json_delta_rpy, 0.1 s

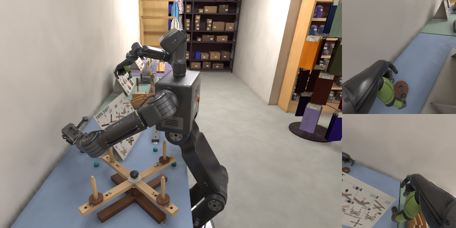R 462 -265 375, 1 1 -100, 100 0 1, 39, tips 15 10 115, 15 84 115, 6 43 74, -10 41 66, -21 39 60. L 592 56 54, -20 -44 -88, -91 41 0, 40, tips 15 -9 116, 15 -84 116, 7 -44 74, -10 -40 66, -21 -39 60. Base. Camera -213 1007 772, 24 -88 -42, -96 -27 1

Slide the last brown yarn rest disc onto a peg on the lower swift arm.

{"right": {"grip": 0.41}, "left": {"position": {"x": 0.2, "y": 0.2, "z": -8.4}, "rotation": {"roll": -0.3, "pitch": -0.5, "yaw": 0.0}}}
